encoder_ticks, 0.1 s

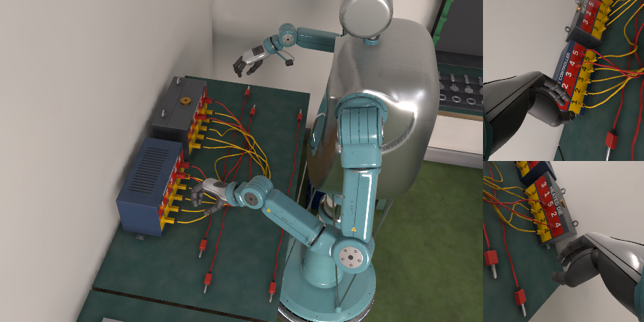R joints -15 42 12 115 50 -46 -31, 424 -389 919, 34 -16 -93, 82 53 21, 22, tips 15 28 125, 24 65 125, 7 65 125. L joints -11 31 -6 127 18 -48 -13, 424 264 920, 42 17 -89, -80 54 -27, 22, tips 15 -28 124, 24 -65 125, 6 -65 125. Torso joints 385. Base. Camera 181 1093 2048, 11 -67 -73, -98 -19 3
1879,2525,2184,3359,2615,1527,1692,22,15,28,125,24,65,125,7,65,125,1920,2398,1984,3490,2247,1499,1900,22,15,-28,124,24,-65,125,6,-65,125,385,0,0,2048

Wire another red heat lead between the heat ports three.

1892,2471,2190,3337,2526,1496,1770,22,15,28,125,24,65,125,7,65,125,1915,2342,2010,3463,2202,1462,1948,22,15,-28,124,24,-65,125,6,-65,125,385,0,0,2048
